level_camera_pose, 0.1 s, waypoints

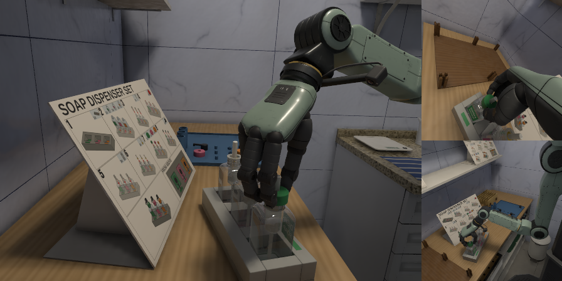R 105 196 416, 1 100 0, -73 0 -69, 32, tips 19 30 148, 30 81 149, 8 80 149, -13 50 69. Base. Camera 341, 1 28 96, 100 -4 0
R526549354501600500427500431032t500500500i500500500m500500500r500500500 B500500500

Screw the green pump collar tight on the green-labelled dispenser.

R527550354500600500418501443017t502513497i500496499m500496499 B500500501
